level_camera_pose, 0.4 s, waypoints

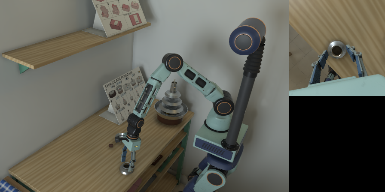R -30 1076 1108, -13 99 -8, -53 0 85, 74. Base. Camera 1897, 3 50 87, 100 -6 0
R493769527487599492447500585074 B500500500

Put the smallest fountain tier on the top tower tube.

R493769527487599492447500585037
